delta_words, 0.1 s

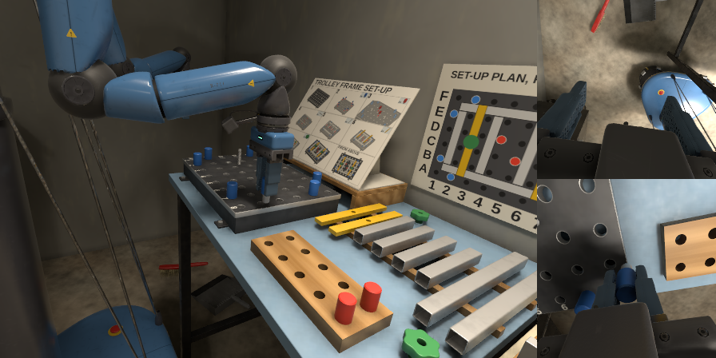R 17 230 579, 0 100 -1, 51 -1 -86, 24. L -350 199 1250, 0 100 0, 55 0 -83, 94. Base. Camera 331, 3 34 94, 100 -9 0

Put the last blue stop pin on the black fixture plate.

R left 8 down 8 away 21 tipaway 0 close 11 L right 0 B500500500
